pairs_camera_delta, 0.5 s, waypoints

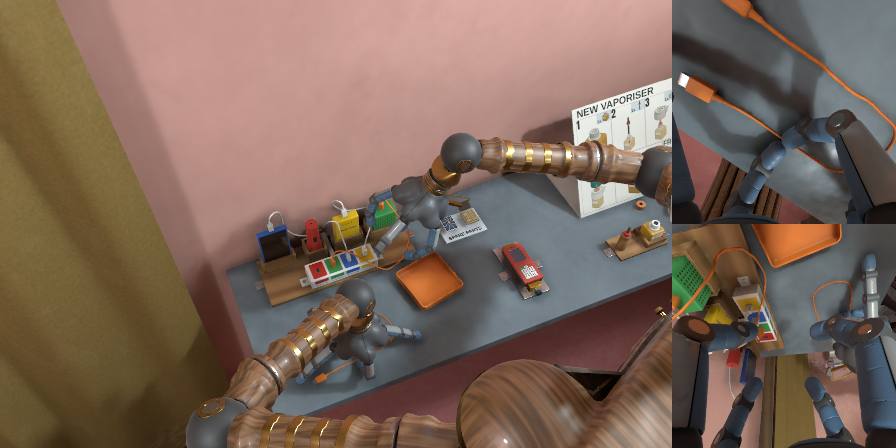R 126 30 1496, -44 61 66, -50 44 -74, 90, tips 0 -55 179, 54 0 179, 0 54 179, -55 0 179. L 56 321 1543, 6 61 79, -35 -73 58, 1, tips 0 10 162, 146 0 157, 0 -11 162, -146 0 158. Base. Camera 1425, -6 -60 -80

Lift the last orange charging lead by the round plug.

R: position x=+0 y=+0 z=+0 grip=+1 thumb thumb_x=+0 thumb_y=+0 thumb_z=+0 index index_x=+0 index_y=+0 index_z=+1 middle middle_x=+0 middle_y=+0 middle_z=+0 ring ring_x=+0 ring_y=+0 ring_z=+0 | L: position x=+0 y=+0 z=+0 grip=-1 thumb thumb_x=+0 thumb_y=-4 thumb_z=+0 index index_x=+0 index_y=+0 index_z=+0 middle middle_x=+0 middle_y=+6 middle_z=-1 ring ring_x=+0 ring_y=+0 ring_z=+0 | base forward=+0 left=+0 turn_left=+0.0
